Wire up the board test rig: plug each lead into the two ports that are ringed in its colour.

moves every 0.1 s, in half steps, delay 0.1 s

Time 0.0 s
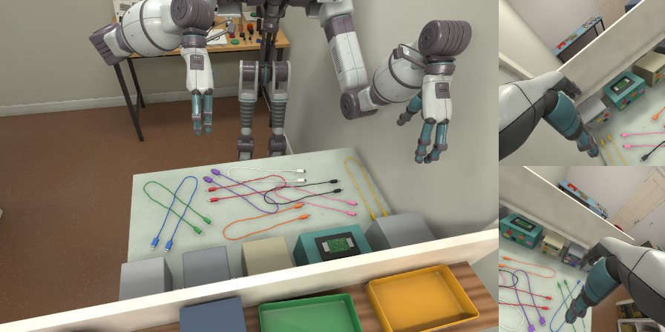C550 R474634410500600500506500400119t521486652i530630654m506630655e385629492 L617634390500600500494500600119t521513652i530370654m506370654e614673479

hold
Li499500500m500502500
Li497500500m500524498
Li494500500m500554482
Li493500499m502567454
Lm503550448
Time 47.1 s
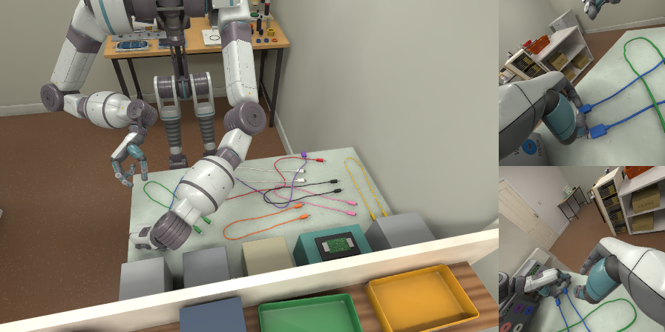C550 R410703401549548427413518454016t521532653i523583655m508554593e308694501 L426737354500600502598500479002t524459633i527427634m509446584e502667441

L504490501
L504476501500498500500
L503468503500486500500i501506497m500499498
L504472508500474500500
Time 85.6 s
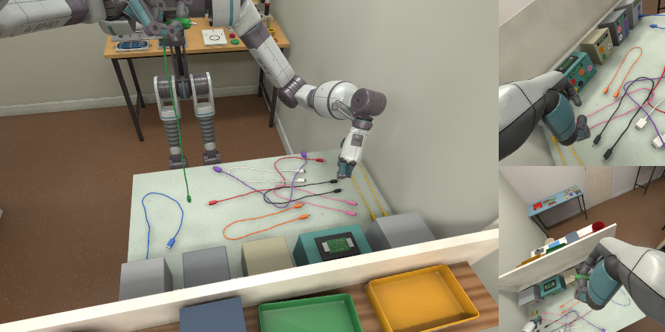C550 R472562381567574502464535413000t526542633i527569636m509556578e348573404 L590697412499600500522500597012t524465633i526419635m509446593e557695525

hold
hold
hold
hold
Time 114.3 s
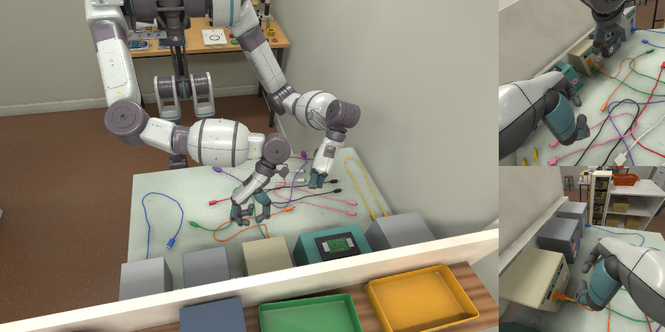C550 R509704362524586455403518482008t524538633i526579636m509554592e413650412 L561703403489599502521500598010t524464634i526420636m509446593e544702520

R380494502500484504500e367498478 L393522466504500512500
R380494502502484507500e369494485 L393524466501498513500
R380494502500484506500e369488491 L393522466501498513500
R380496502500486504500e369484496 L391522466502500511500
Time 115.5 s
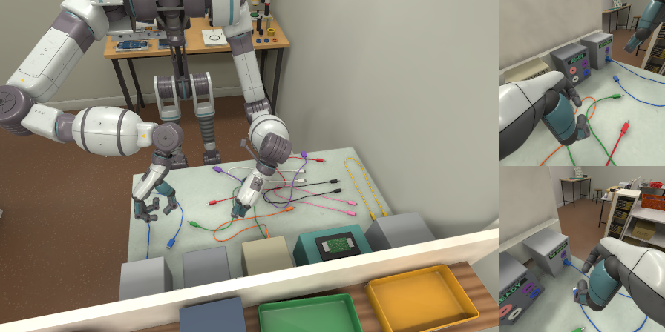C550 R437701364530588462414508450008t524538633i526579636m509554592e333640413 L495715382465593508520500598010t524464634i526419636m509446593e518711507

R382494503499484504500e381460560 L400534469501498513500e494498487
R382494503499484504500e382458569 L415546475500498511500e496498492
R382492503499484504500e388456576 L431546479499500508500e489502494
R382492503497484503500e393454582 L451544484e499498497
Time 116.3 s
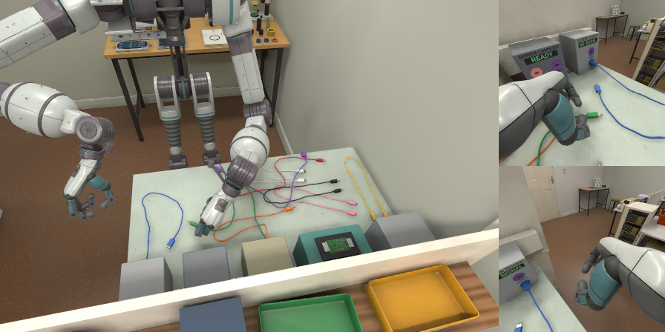C550 R389698364533588467426502433008t524538633i526579636m509554592e288623443 L466729373456589509519500598010t524464634i526419636m509446593e518710503

R409496504499490502500
R429498501499492502500
R447498499
R470498500
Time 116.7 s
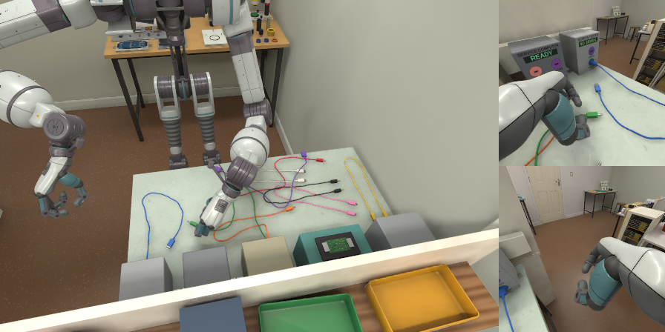C550 R370698365534589468431500427008t524538633i526579636m509554592e276616458 L466730373455589509519500598010t524464634i526419636m509446593e518710503

hold
R498500499
hold
hold
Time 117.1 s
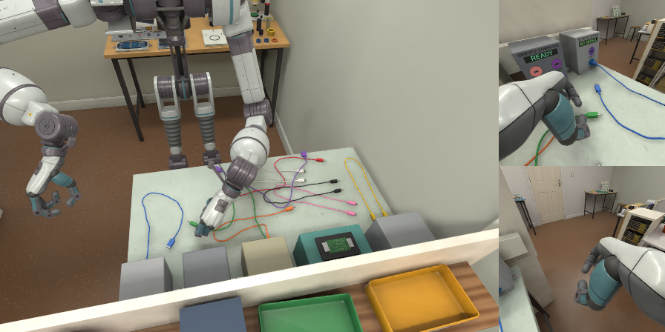C550 R367697365534589468432500427008t524538633i526579636m509554592e275614462 L466730373455589509519500598010t524464634i526419636m509446593e518710503

hold
L488506504500514500500
L474514505500528500500
R500500500 L473522505500532500500
L478528502500530500500
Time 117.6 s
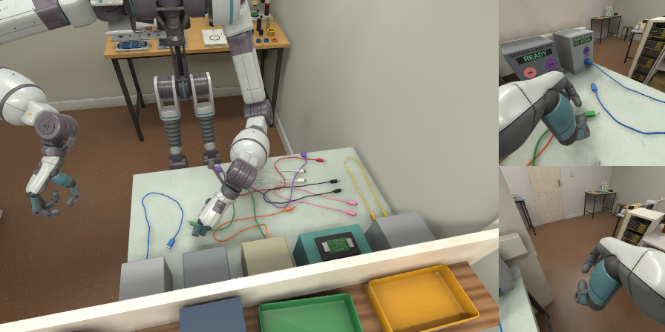C550 R367697365534589468432500427008t524538633i526579636m509554592e275614462 L464731374456589512528500596010t524464634i526419636m509446593e519709501

L487528501500518500500
L493524502500508500500
L497516501
hold
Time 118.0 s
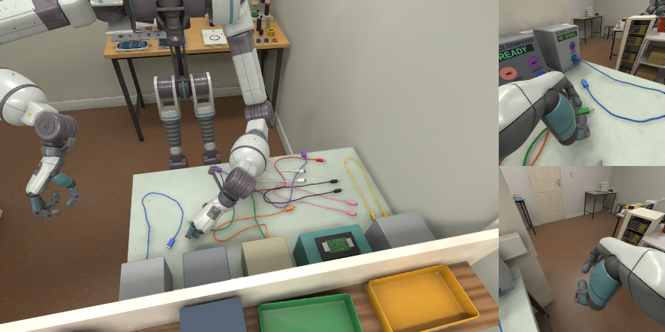C550 R367697365534589468432500427008t524538633i526579636m509554592e275614462 L461736375459589518541500591010t524464634i526419636m509446593e519707497

hold
Lt499499500i500502500
L500504500t499496500i500505500
hold
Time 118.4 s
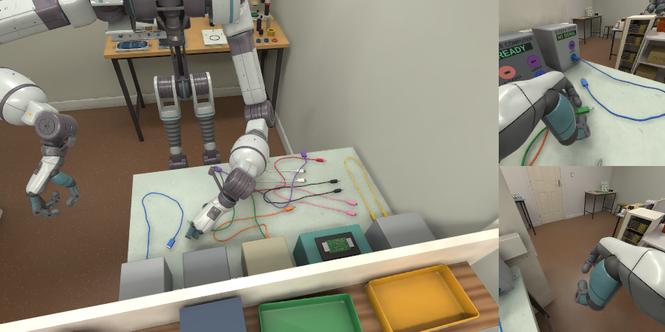C550 R367697365534589468432500427008t524538633i526579636m509554592e275614462 L461737375459589518541500591010t525463633i526420635m509446593e519707497

Li500505500
Li500505500
Lt499498500i500505500
Lt499498500i500505500
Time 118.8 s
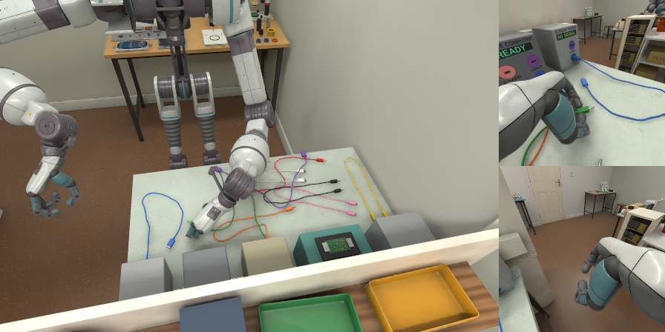C550 R367697365534589468432500427008t524538633i526579636m509554592e275614462 L461737375459589518541500591003t525460633i527426635m509446593e519707497

Lt499497500i500505500
Lt499500500i500501499
Lt500498499i501503498m500500497
Lt500495498i501505497m500501496
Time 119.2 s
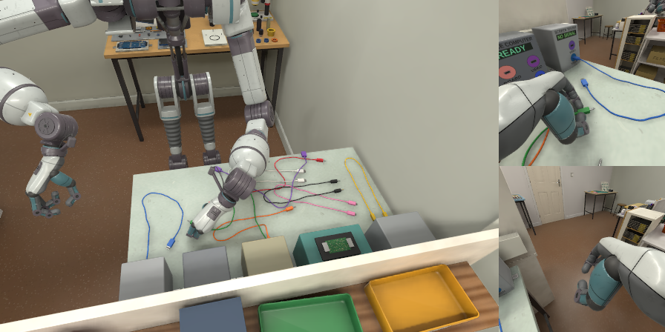C550 R366697365534589468432500427008t524538633i526579636m509554592e275614462 L461737375459589518541500591001t525459633i527430636m509446593e519707497

Li501506497
Lt500493498i501506497m500500496
Li501506497m500500496
Lm500500496
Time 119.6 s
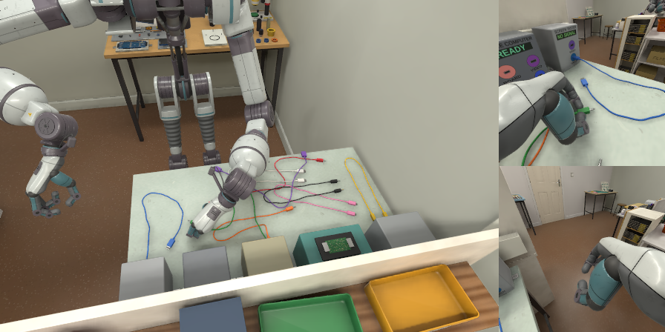C550 R367697365534589468432500427008t524538633i526579636m509554592e275614462 L461737375459589518541500591000t525458632i527430635m509446589e519707497

Lm500500496
Lm500500496
hold
L500492500t501489495i502511494m500499497
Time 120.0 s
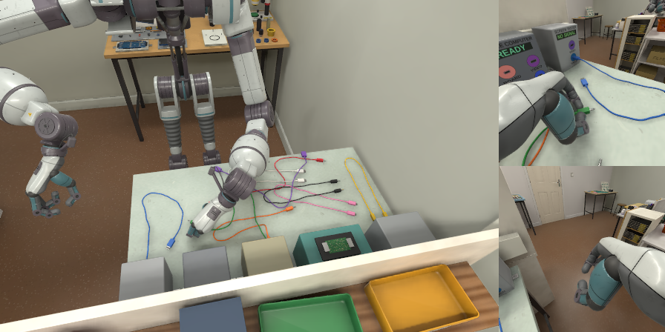C550 R367697365534589468432500427008t524538633i526579636m509554592e275614462 L461737375459589518541500591000t525458632i527430635m509446584e519707497

L500474500t502482492i504517490
L495452496500498500500t503481491i504518489m500499498
L488438493500494500500t502485494i503515492m500499497
L474428490502488501500t502489496i502512494m500499497
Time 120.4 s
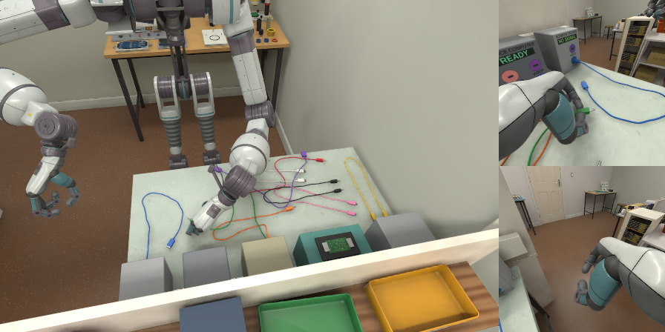C550 R367697365534589468432500427008t524538633i526579636m509554592e275614462 L461732375459589518541500591000t524457632i527430636m509445581e520707497

L460422487502478501500t502491496i502510494
L447418482500470500500t502489495i502512493e489494477
L437420479501466498500t503487494i503514492e492490471
L436420476501466498500t503484492i504516490e498482459
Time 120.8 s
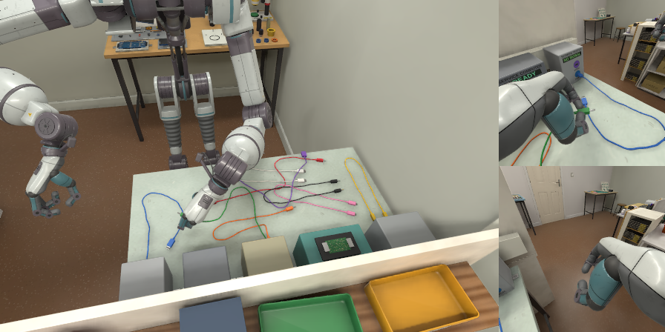C550 R367697365534589468432500427008t524538633i526579636m509554592e275614462 L453717372456589513528500596000t524457633i527430636m509444578e517706493

L432422477502466501500t503482491i504518489m500500501e497476452
L436422476502466501500t503480490i504519487e516464440
L441416476500464500500t504479489i505520486e511458431
L465414474500464500500e518452430
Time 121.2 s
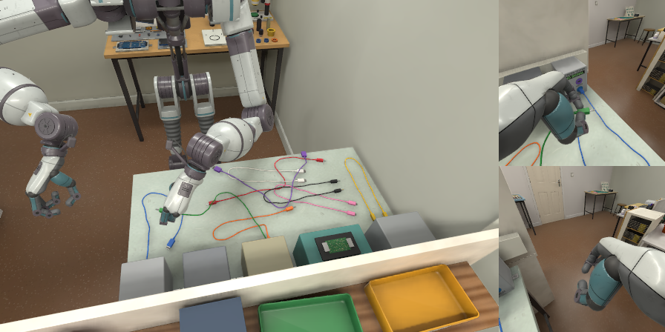C550 R367697365534589468432500427008t524538633i526579636m509554592e275614462 L440701367455589503504499600000t524457633i527430636m509444578e517701483

L492408476500466500500e506458438
L532414478500466500500e503470456
L561428484502466501500e504482478
L584446491502464501500e518490496
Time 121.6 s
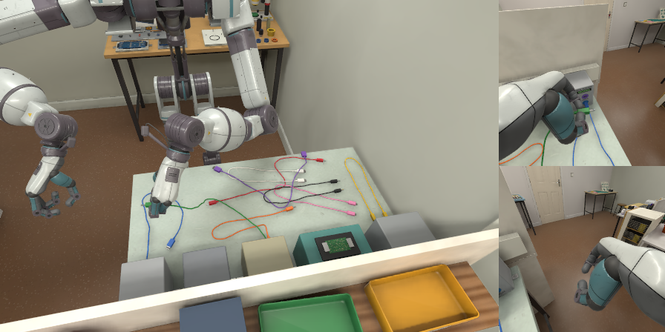C550 R366697365534589468432500427008t524538633i526579636m509554592e275614462 L438683361455589492479499598000t524457633i527430636m509444579e519693471

L599462499500464500500
L603482504500466500500
L605498510502466501500
L604510513502466501500
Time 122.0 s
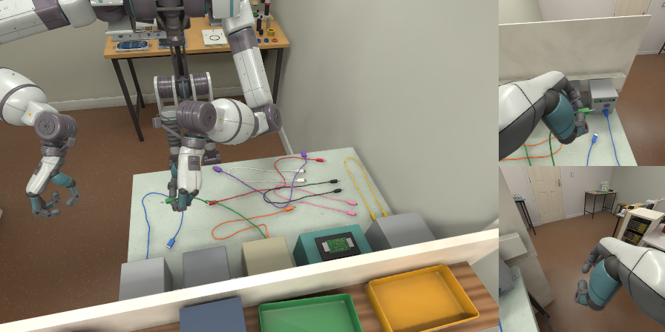C550 R367697365534589468432500427008t524538633i526579636m509554592e275614462 L456674360457588481456498590000t524457633i527430636m509444579e523692473

L604520520503464499500e535514543
L603526521501464498500e534512545
L603528521501464498500e531514548
L600530523503466499500e525514548
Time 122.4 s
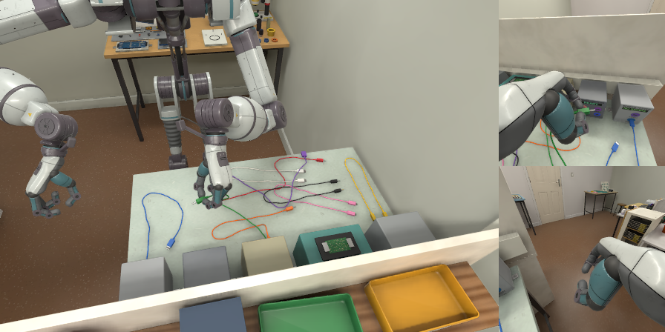C550 R366697365534589468432500427008t524538633i526579636m509554592e274614462 L477677363462588472435497576000t524457633i527430636m509444579e530695481

L600532523503464499500e524512545
L599532522502464501500e515516544
L601530521500464500500e501522543
L601530521501466498500
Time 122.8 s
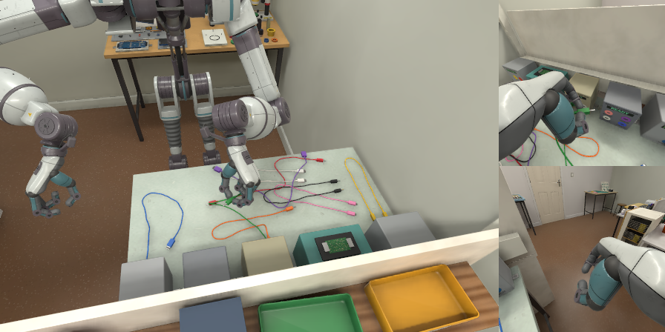C550 R367697365534589468432500427008t524538633i526579636m509554592e275614462 L497682367470588464419496558000t524457633i527430636m509444579e534698490

L601530521501466498500
L601532521503464499500
L599536520502464501500e510506531
L596542519500464500500e508506531
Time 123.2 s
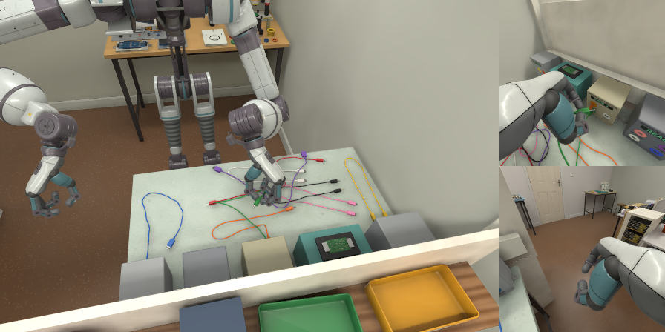C550 R367697365534589468432500427008t524538633i526579636m509554592e274614462 L518688371479588458407495537000t524457633i527430636m509444579e535701498

L592552517501464498500e506508530
L585560517501464498500e497510526
L580568515501464498500e492512522
L575572511500464500500e487512519
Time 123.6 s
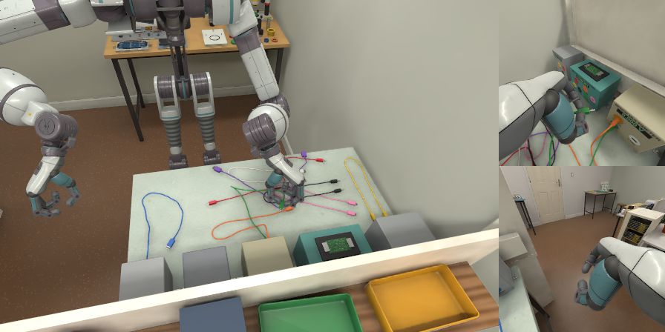C550 R367697365534589468432500427008t524538633i526579636m509554592e275614462 L537697374489588454401495513000t524457633i527430636m509444579e536703504

L571582510500464500500e484512515
L569580504500466500500e481510506
L565582499501466498500e479508494
L554576486501472498500e481504482
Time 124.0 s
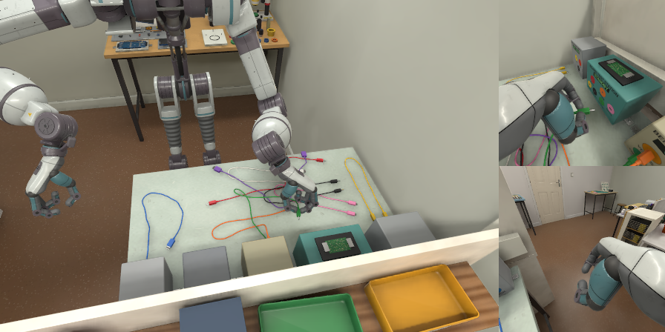C550 R367697365534589468432500427008t524538633i526579636m509554592e275614462 L552712376500588452401494489000t524457633i527430636m509444579e533705507

L544564469501482498500
L531548463500490500500
L518534464
L508518473
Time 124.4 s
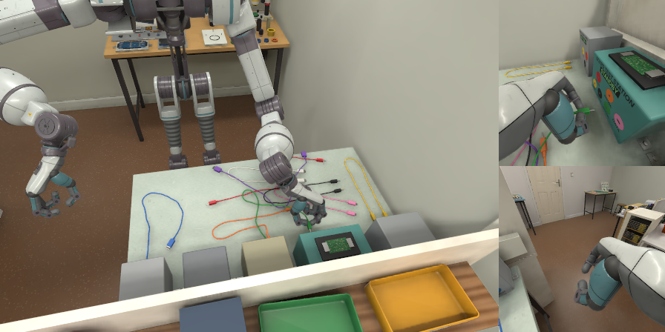C550 R367697365534589468432500427008t524538633i526579636m509554592e275614462 L562725371507588453403494475000t524457633i527430636m509444579e530705502

L502506484
L500502494t505483492i504517489m500500499
Lt504487494i503514491m500499498
Lt503491497i502510494
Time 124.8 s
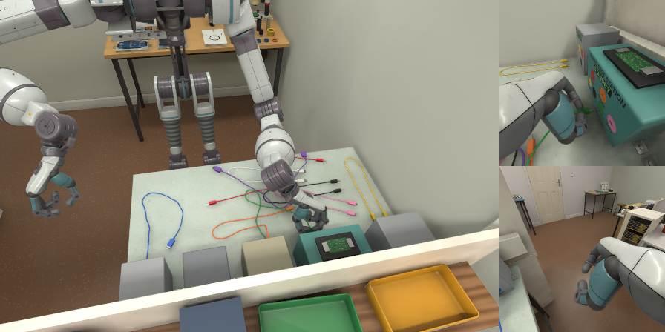C550 R367697365534589468432500427008t524538633i526579636m509554592e275614462 L563728367507588453404494474000t524457633i527430636m509444579e529704499

hold
Lm500501501
hold
L500500494500498500500
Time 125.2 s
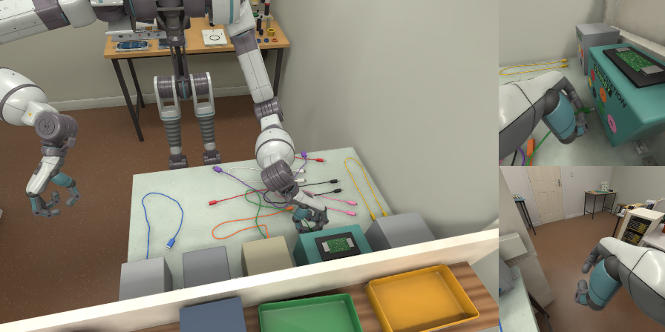C550 R367697365534589468432500427008t524538633i526579636m509554592e275614462 L563728367507588453404494474000t525457633i527430636m509443577e529704499

L502500488
L502500484500496500500
L502500484502496501500
L500500487
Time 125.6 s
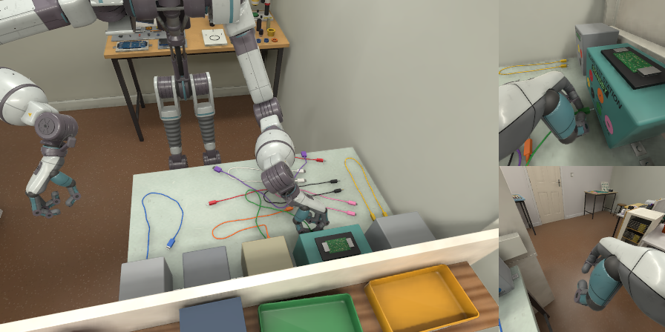C550 R367697365534589468432500427008t524538633i526579636m509554592e275614462 L563728366508588453404494473000t525457633i527430636m509444578e528704497

L504498491
L502500494
L503500493
hold
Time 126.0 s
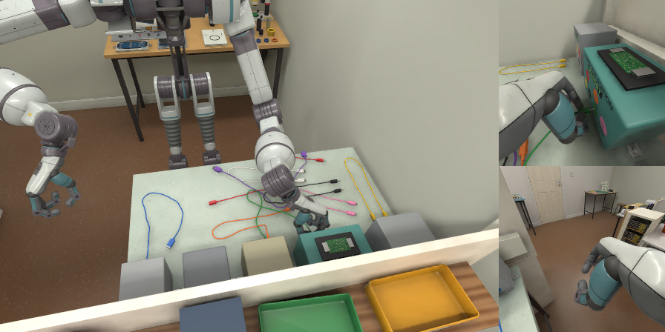C550 R367697365534589468432500427008t524538633i526579636m509554592e275614462 L563728363508589454404494472000t525457633i527430636m509444578e528703494

L500500496
L500500496t502490495i502511493
Lt503487494i503513492
Lt503485493i503515491
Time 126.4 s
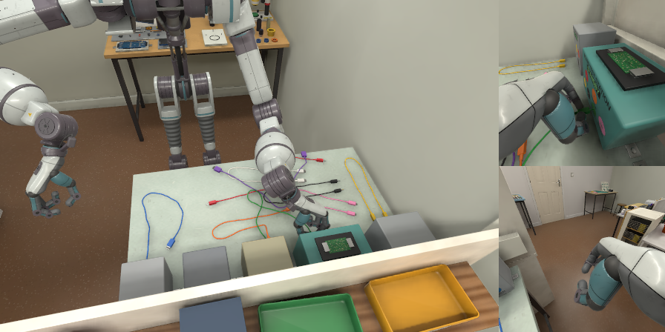C550 R367697365534589468432500427008t524538633i526579636m509554592e275614462 L563728363508589454404494472000t525457633i527430636m509444578e527703493

Lt503483492i503517490
Lt503482491i502519488
Lt503480490i501521486
Lt504480490
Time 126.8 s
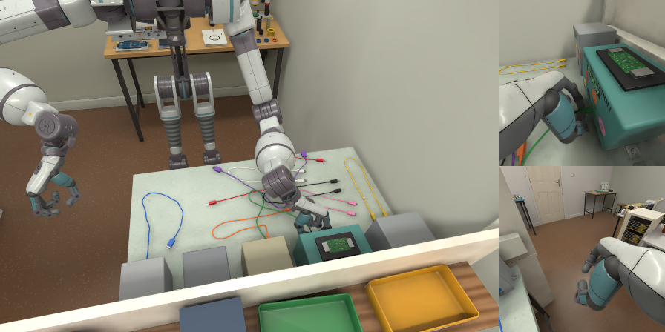C550 R367697365534589468432500427008t524538633i526579636m509554592e275614462 L564728363508589454404494472000t525456633i530430636m509444578e527703493

L499500497t505479488i504522484
L500500494t505478488
L502500490
L501500485
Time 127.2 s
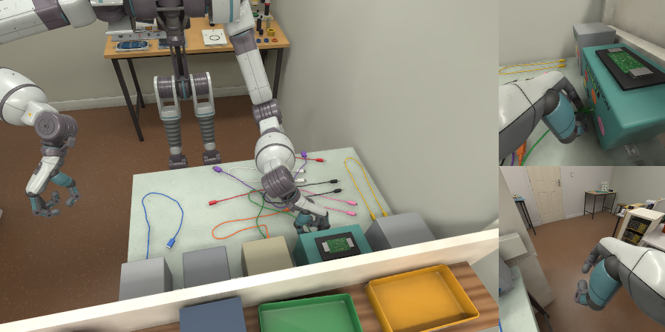C550 R366697365534589468432500427008t524538633i526579636m509554592e275614462 L563728362508589454404494472000t525457633i527430636m509444578e527702493

L501502485
L501502485
L501502485e504492489
L502502484
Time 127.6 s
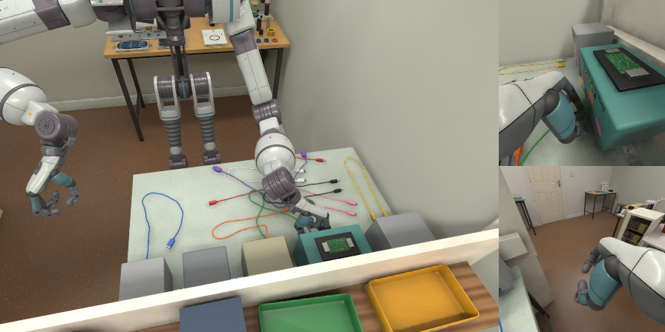C550 R367697365534589468432500427008t524538633i526579636m509554592e275614462 L564728361508588454404494472000t524456633i527430636m509444578e527702492

L502502484500500500500
L501504485
L501502485t503478488i505523485
hold
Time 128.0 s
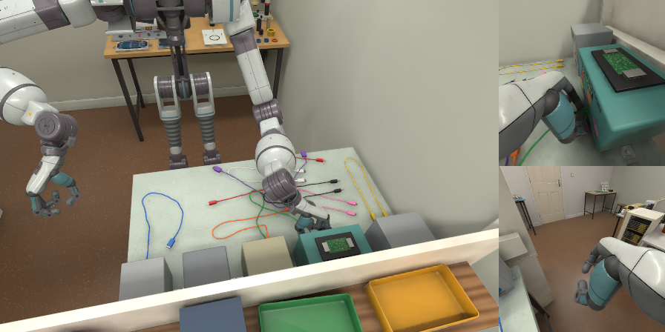C550 R367697365534589468432500427008t524538633i526579636m509554592e275614462 L564728360508588454404494471000t524456633i527430636m509444578e528701491

L501502485
L501502485
hold
hold
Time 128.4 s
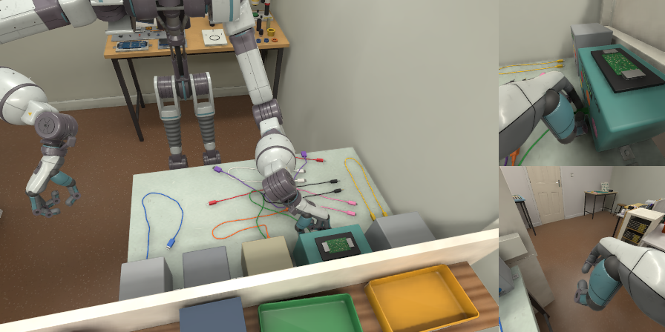C550 R366697366534588468432500427008t524538633i526579636m509554592e275614462 L564728360508588454404494471000t522456633i527430636m509444578e527701490

L500502489
L500502494
L499502497
L500500500
hold
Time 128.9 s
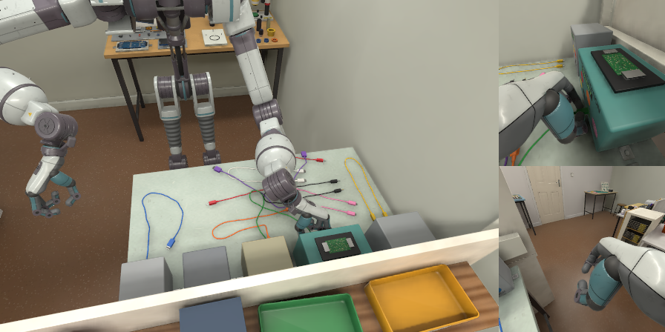C550 R366697365534589468432500427008t524538633i526579636m509554592e275614462 L564728360508588454404494471000t523456633i527430636m509444578e527701491

L497500501t503483491i503518489
L498500499t501494498i501507497
Lt500501500i499500500
Li499499500
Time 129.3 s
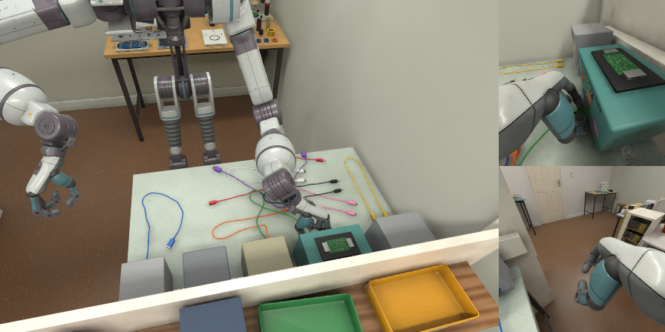C550 R367697365534589468432500427008t524538633i526579636m509554592e275614462 L564728360508588454404494471000t523456633i528430637m509444578e527701491

Lt500501500i500499500
Lt500501500i500499500
Lt500503500i499497500
Lt501508501i499492499m500501504
Lt501506500i499492498m500502508
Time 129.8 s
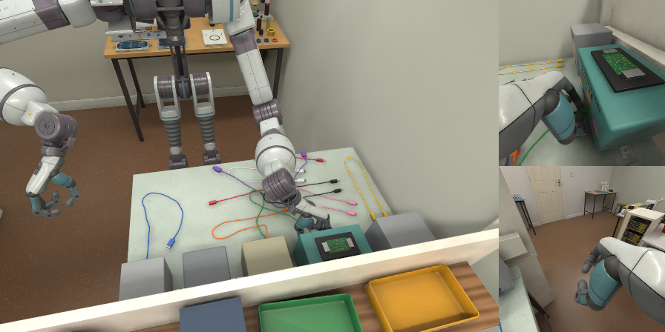C550 R366697365534589468432500427008t524538633i526579636m509554592e275614462 L564728360508588454404494472002t522459633i527427637m509444578e528701491

L500500500t501503500i499496499m500501511
Lt501499499i500500499m500501509
Lt501498500m500499507
hold
